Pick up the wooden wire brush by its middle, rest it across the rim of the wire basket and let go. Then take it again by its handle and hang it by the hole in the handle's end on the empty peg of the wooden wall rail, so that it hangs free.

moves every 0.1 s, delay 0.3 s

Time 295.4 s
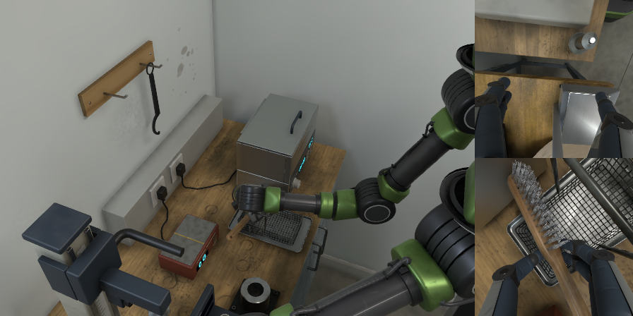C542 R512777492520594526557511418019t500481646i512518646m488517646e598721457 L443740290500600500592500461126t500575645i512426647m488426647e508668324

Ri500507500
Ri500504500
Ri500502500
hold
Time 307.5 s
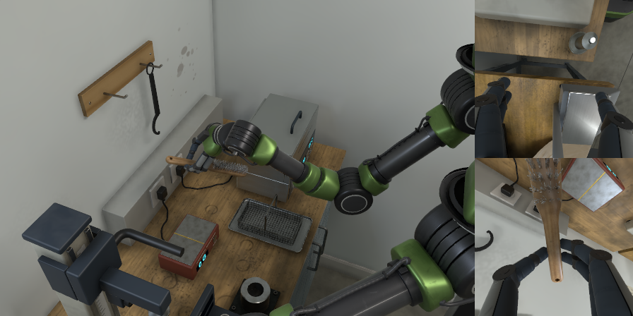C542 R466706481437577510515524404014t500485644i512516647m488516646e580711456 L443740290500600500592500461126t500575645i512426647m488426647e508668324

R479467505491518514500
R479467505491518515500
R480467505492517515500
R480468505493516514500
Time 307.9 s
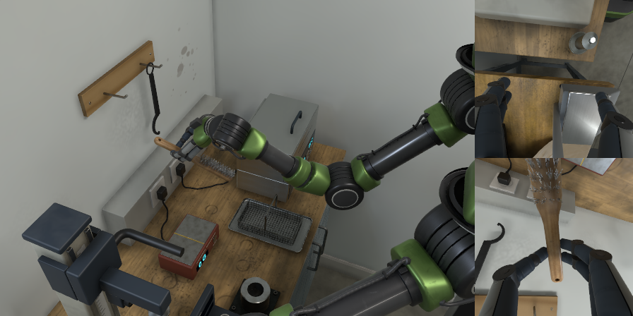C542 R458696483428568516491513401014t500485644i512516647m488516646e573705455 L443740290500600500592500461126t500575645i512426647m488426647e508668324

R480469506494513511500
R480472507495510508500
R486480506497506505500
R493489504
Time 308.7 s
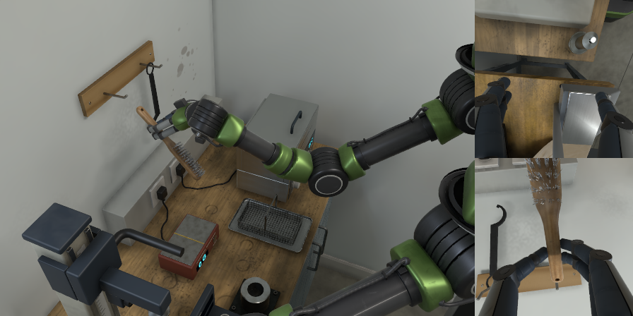C542 R445680486420554528465496407014t500485644i512516647m488516646e560691454 L443740290500600500592500461126t500575645i512426647m488426647e508668324

R501487502499500498500
R499476503497500496500
R495467506497500495500
R492468507
R490474508499500497500
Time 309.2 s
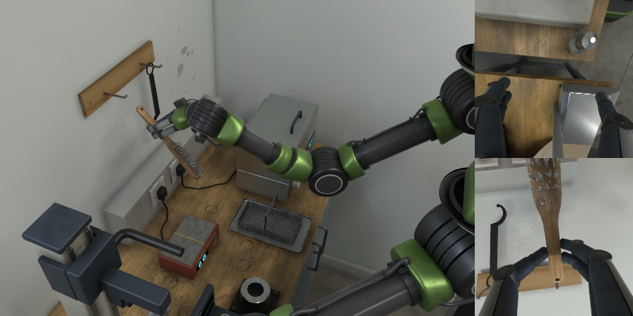C542 R445679486421554528465496407014t500485644i512516647m488516646e559690454 L443740290500600500592500461126t500575645i512426647m488426647e508669324

R489482507i500476488
R491491506
R492499505
R494503505
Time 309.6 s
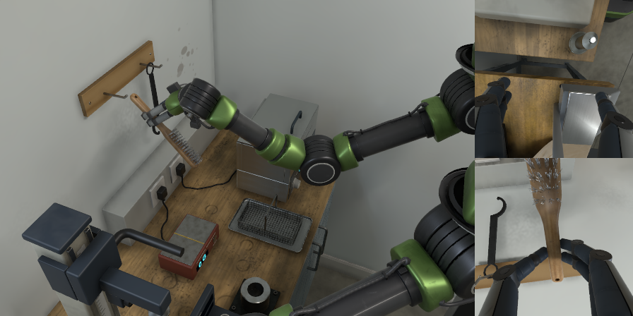C542 R442669488423559526464495407014t500485644i512516647m488516646e552679456 L443740290500600500592500461126t500575645i512426647m488426647e508668324

R495505504
R497503503
hold
R501500501
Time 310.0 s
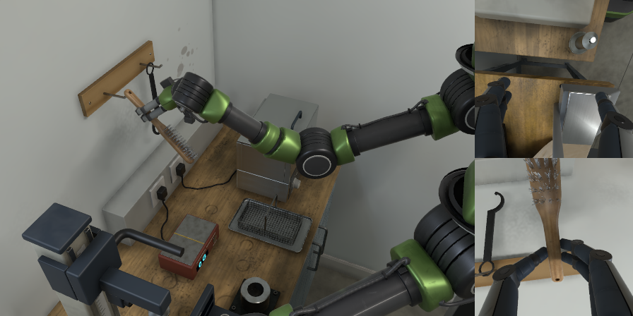C542 R439668489424559527464496407014t500485644i512516647m488516646e551677456 L443740290500600500592500461126t500575645i512426647m488426647e508669324

hold
hold
R500501502
R497504503500500501500
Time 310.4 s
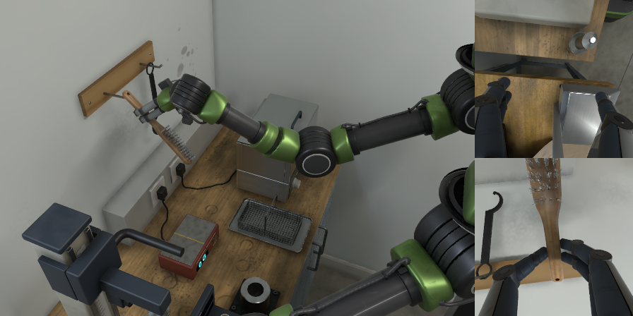C542 R437669490424559526464496407014t500484644i512515647m488516646e551676456 L443740290500600500592500461126t500575645i512426647m488426647e509669324

R496506504501500503500
R495507504502500506500
R496506504503500508500
R496505503504500509500t500522490
R497504503504500509500
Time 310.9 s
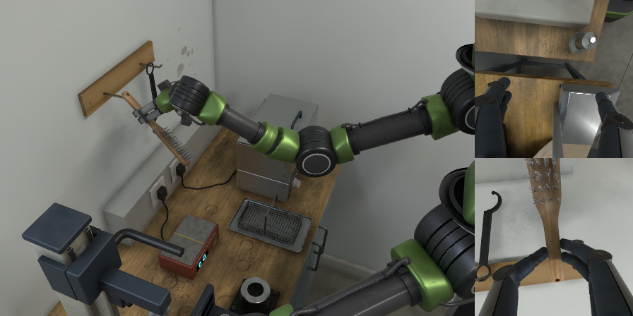C542 R436671490423558527464495407014t500484644i512516647m488516646e551676457 L443740290500600500592500461126t500575645i512426647m488426647e508668324

R497503502504500509500
hold
R500500502501500504500
hold
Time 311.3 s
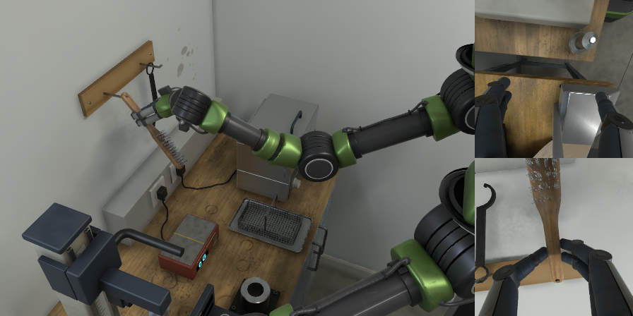C542 R434673491417548529465496407014t500484644i512515647m488516646e554682456 L443740290500600500592500461126t500575645i512426647m488426647e508668324

hold
hold
Rt500517493i500482492m500484494
Rt500506498i500493498m500494498
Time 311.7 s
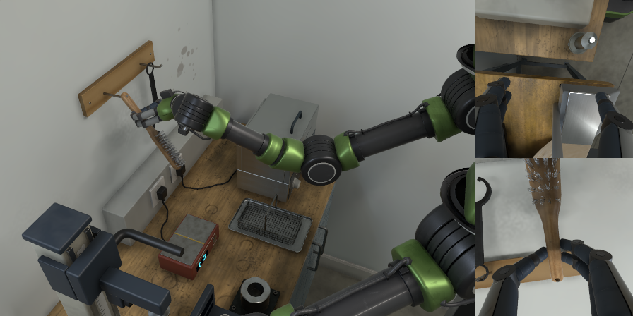C542 R434673491415544530465495406014t500484644i512515646m488516646e555683456 L443740290500600500592500461126t500575645i512426647m488426647e508668324

Rt500499500i500501500m500501500
Rt500498500i500502500m500502500
Rt500497500i500503500m500503500
R500500501t500496500i500504500m500504500
Rt500486501i500513500m500512500
Rt500483501i500517500m500516500
hold
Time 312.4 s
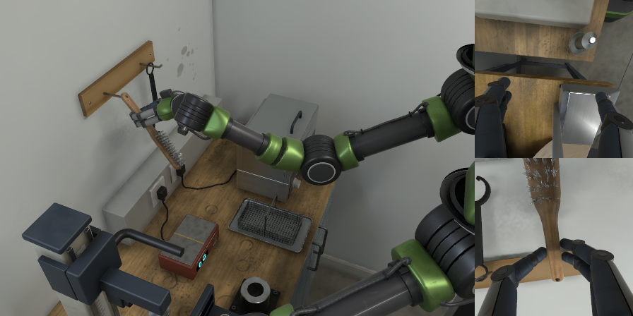C542 R433673492415544530465495406019t500481645i512518647m488519646e554683456 L443740290500600500592500461126t500575645i512426647m488426647e508668324

hold
hold
hold
R502499501
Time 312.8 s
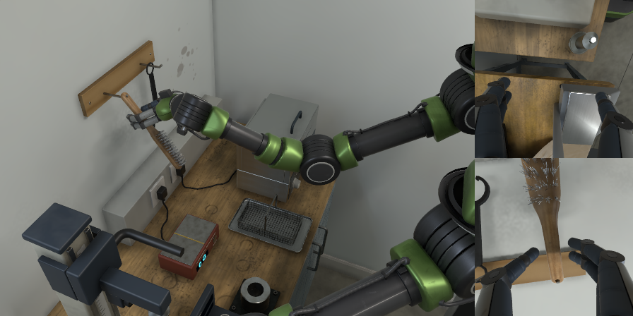C542 R433673492415544530465495406049t500466646i512532647m488532646e554683456 L443740290500600500592500461126t500575645i512426647m488426647e508668324

hold
R504498500
R514493496
R526489492
R540485486
R549485482
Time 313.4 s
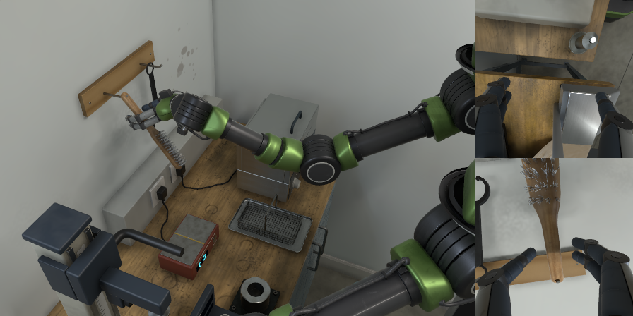C542 R433673492415544530465495406054t500464646i512535647m488535646e554683456 L443740290500600500592500461126t500575645i512426647m488426647e509669324

R553487479
R552491479
R547493481
R539495485
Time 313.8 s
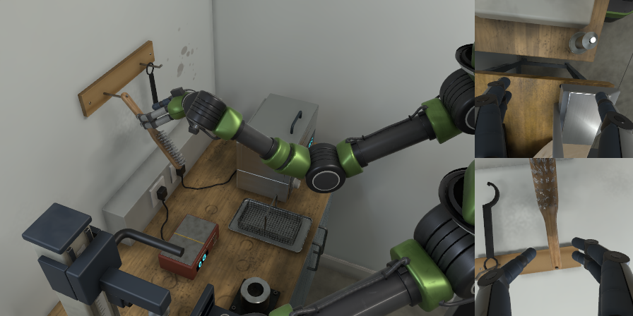C542 R444670488415544530465495406054t500464646i512535647m488535646e559690454 L443740290500600500592500461126t500575645i512426647m488426647e509669324

R526497490
hold
R506499499
hold
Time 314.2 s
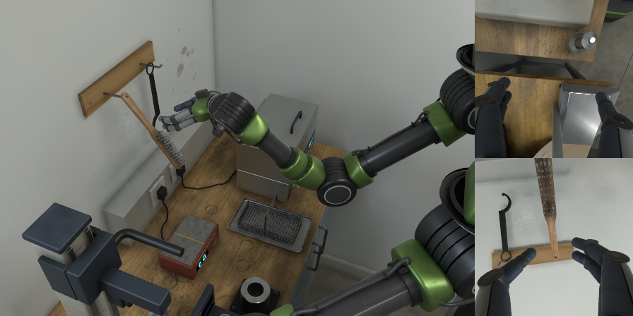C542 R459667482415544530465495406055t500464646i512535647m488535646e566698451 L443740290500600500592500461126t500575645i512426647m488426647e508668324

hold
hold
hold
hold
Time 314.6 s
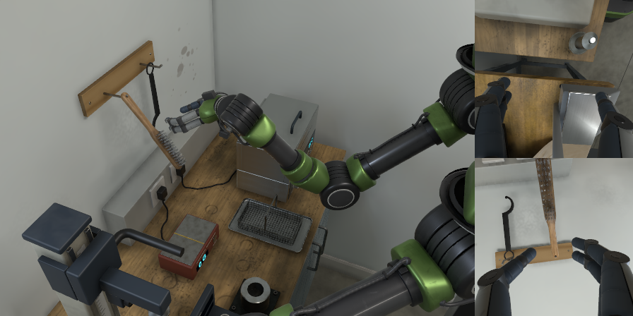C542 R462667480415544530465495406055t500464646i512535647m488535646e567700450 L443740290500600500592500461126t500575645i512426647m488426647e508668324

hold
hold
hold
hold
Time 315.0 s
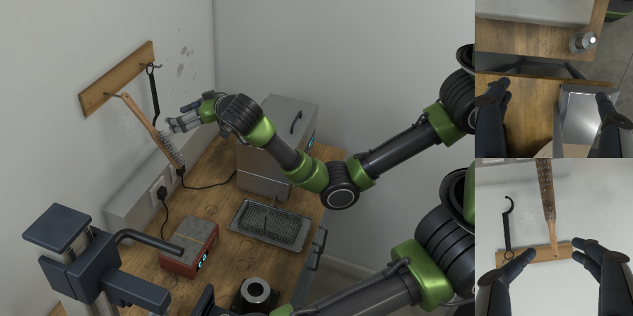C542 R462667480415544530465495406055t500464646i512535647m488535646e567700450 L443740290500600500592500461126t500575645i512426647m488426647e508668324

hold
hold
hold
hold
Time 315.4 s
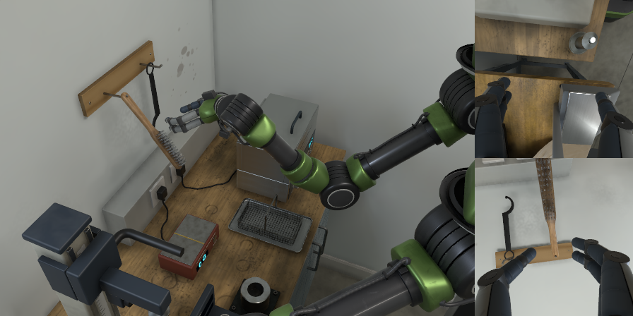C542 R462667480415544530465495406055t500464646i512535647m488535646e567700450 L443740290500600500592500461126t500575645i512426647m488426647e508668324

done
